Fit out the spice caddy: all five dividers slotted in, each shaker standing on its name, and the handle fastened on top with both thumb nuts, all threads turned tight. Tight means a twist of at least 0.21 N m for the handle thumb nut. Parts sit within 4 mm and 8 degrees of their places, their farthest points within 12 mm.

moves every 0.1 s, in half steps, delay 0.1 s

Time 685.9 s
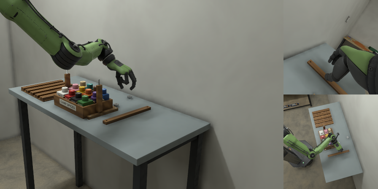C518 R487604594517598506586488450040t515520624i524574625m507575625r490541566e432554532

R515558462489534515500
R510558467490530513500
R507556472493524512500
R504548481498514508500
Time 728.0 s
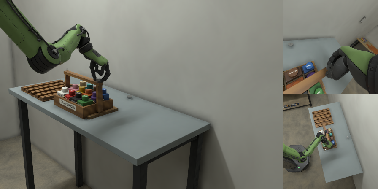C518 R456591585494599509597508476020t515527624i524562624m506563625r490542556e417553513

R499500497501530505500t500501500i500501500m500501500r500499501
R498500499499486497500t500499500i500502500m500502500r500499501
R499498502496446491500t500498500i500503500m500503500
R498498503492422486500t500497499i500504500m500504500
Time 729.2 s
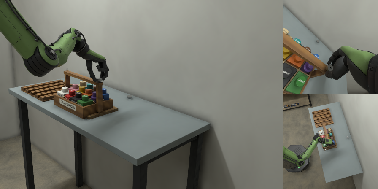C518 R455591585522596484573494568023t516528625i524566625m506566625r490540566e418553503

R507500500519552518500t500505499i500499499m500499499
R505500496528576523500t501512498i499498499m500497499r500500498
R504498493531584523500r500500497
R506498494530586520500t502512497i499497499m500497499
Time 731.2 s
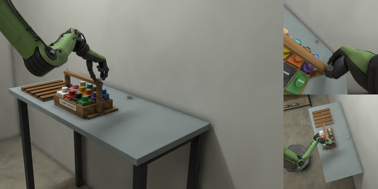C518 R455591585522596485573494568023t516528625i523565626m506566625r490540566e418553503

R507500500519552518500t499510497i500494498m500497498r500500499
R506500497528576523500t500517496i499492498m500495498r500500497
R506498494531584523500t503521494i499492498m500494497
R506498494527586521500r500500497
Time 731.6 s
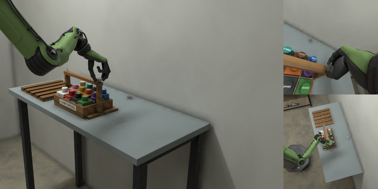C518 R455591585506600493593497536020t513528625i524563625m506564625r490541564e418553506

R506500494525586517500t505516496r500500497
R504500493519586516500t504514496i498493498m499496499
R503500495512586516500t504516495i498492497r500500497
R502500497505566512500t501509498i499496499m500498500r500500499
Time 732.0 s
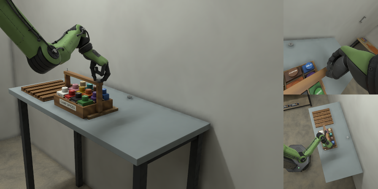C518 R456591585494599510597508476020t515528625i524563626m506563624r490541561e417554513

Rt499501500i501500500m501501500r500500501
R500498500499486497500t500499500i500502500m501502500r500500502
R499498502496446491500t500498500i500503500m500504500
R498498503492422486500t500497499i500504500m500505500
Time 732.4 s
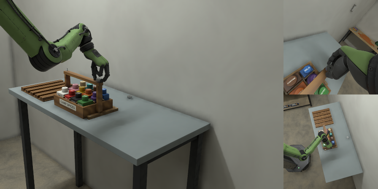C518 R456591585494599511593510465023t514526625i525564626m507564624r490541562e416553518

R495500504484416484500t500496499i500506500m500506500r500500501
R496500507478414482500m500503501r500500503
R495502509473416482500t501499500
R493502508471416478500m500500501r500500503
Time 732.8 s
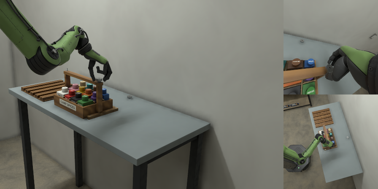C518 R456591585502600497597498523033t514522624i524570625m507570625r490540564e418553508

R490502506468416475500i499500500
R491500504475432479500t500501500
R495500501488466488500
R497502501498490496500
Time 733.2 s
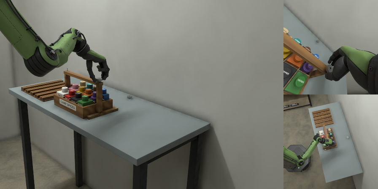C518 R455591586522596484572494569032t515523625i524570625m507570625r490540566e418553503

hold
R499500502
R499500502t500506500i500495500m500495500
R501500503
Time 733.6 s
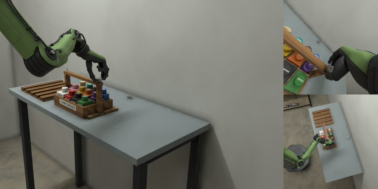C518 R455591586523596484571494570032t515523625i523570625m507570625r490541566e418553502

R501502503499502502500i500495500m500495500
Rt500500499i500495500m500495500
R501500503502504501500t500502499i500499500m500499500
R502500501502504501500t501507498i500498499m500498499r500500499
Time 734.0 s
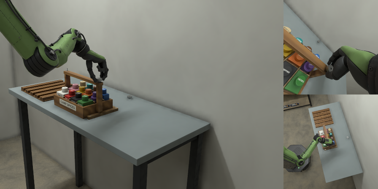C518 R455591586522596484572495569024t514525625i523564626m507564626r490541566e417554503

R503500499508522507500t501513497i500497498m500497498r500500497
R505498496520552517500t501512498i500498499
R507498495528576523500t501512498i500498500m499496499r500500497
R507498495531584523500i499497499m499495498r500500497
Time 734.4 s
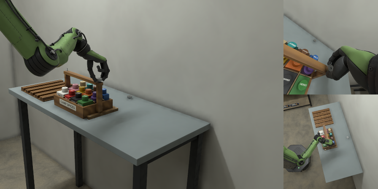C518 R455591586511599489587495549021t514528624i524563625m507564625r490541563e417554505

R507500495527584521500t502512497i499496499
R506500494525586517500t502513497i499496499m500494498r500500497
R504500493518586517500t503515496i499496499m500494498r500501497
R503500495510586515500t502516495
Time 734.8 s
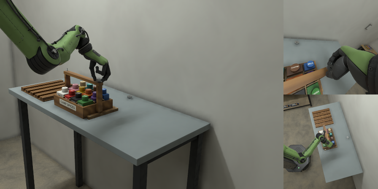C518 R456591585496600507599505491020t515528624i523562625m506563624r490541560e417554511

R502500497505564512500t501508498i500498499m500497499r500500499
Rt499500500i501500500m500500501r500499502
R500500500499486497500t499498500i500502500m500502500
R499500502496448491500t500497500i500503500m500503500
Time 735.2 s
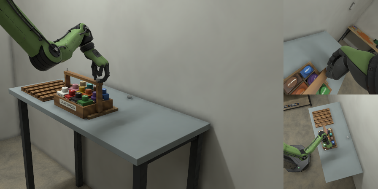C518 R456591585493599512590512458022t515527625i524562625m506564625r490541559e416553519

R496498502492424486500t500497499i500505500m500504499
R495498504484414484500i500504500m500503500
R496500507478414482500t499498500
R495502509473414482500t500499501i500502501m500502501r500500503
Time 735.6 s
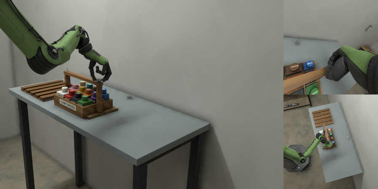C518 R456591585499600501600501508029t515523624i524567625m506568624r490540560e417553511

R493502508471416478500t500505500i500498501m500497501r500500506
R492502507470416476500t501507500
R491500504477436480500t500507500i500495500m500496500
Rt500501500i500495500m500495500
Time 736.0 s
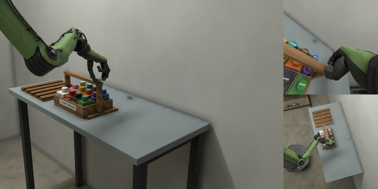C518 R455591586518597485578495563026t515525625i523566626m506566625r490540566e418553505

R503500499504512505500t500503499i500499500m500499500
R507500500519552518500t500509498i500497499m500497499r500500499
R506500497528576523500t501516496i499495498m500496498r500500497
R505498496531584523500t502518495i499494498m500494497
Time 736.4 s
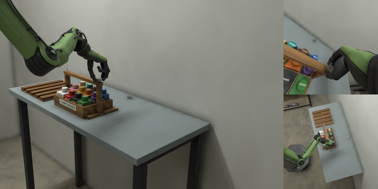C518 R455591586511599489587496550022t514526625i524563625m506563625r490540566e418553505

R506498494530586520500t503518495i499493498m500493497r500500497
R506500494527588518500r500500497
R505500496519588516500
R504500498511586518500r500500497
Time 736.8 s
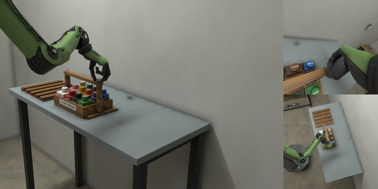C518 R456591585496600507600504492020t514528624i524562625m506563624r490540562e417554510

R501498498505566512500t502509498i499497499m500497499r500500499
Rt500501500i500501500m500500501r500500501
R500498500499488497500t500499500i500502500m500502500r500500502
R499498502496448491500t500498500i500503500m500503500
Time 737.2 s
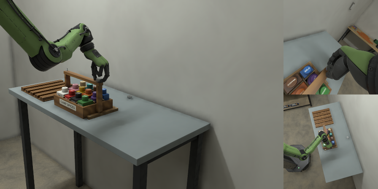C518 R456591585493599512590512457022t513526625i524563625m506563624r490540561e416553519

R498500503492424486500t500497500i500504500m500504500
R497500505484416484500t500497499i500504500
R496500507478414482500i500504500m500503500r500500501
R493500508473414482500t501500499i500503500m500502500r500500503
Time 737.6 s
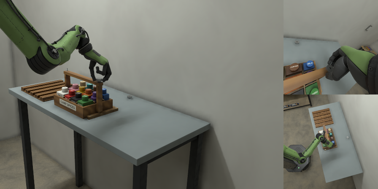C518 R456591585499600502600501508030t513523624i524567625m506567624r490540562e417553511

R490502508471416478500t502506500i500496500m500497501r500500504
R492502507468416475500t501510500i500496500m500497501
R494502503475434479500t501507501m500496501
R496502502490470489500t500498500i500496500m500495500
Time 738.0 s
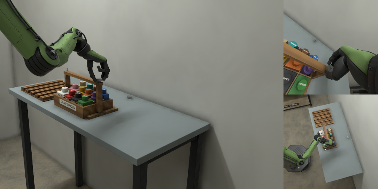C518 R455591586519597485577495563024t515526625i524565625m506566625r490540566e418553504

R502500501506514506500m500495500
R507500500519554518500i500496500m500500499
R507500495527576525500t501510498i500500499m500497498
R504500493531584523500t501517497i499498499m499495498r500500497
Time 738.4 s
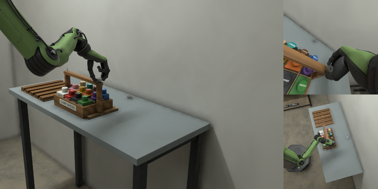C518 R456591586511599489587496549024t515523624i524562625m507563625r490540566e418553505

R502498492528586519500t502521495i499496498m499493497
R504498493525586517500t502518496i499494498m499492497r500500497
R506500494518586517500t501511498i499495499m500493498r500500497
R505500496510584515500i499496499m500494498r500500497
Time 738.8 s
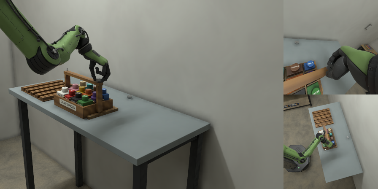C518 R456591585496600507600505491020t515528625i524562624m506563625r490541563e417554511

R502498497505566512500t501506499i500498500m500497500r500500499
R499500497501530505500t501501499i500501500m500501500r500500502
R498500499499486497500t500500499i500503500m500502500
R498500499497446489500t500498500i500504500m500503500
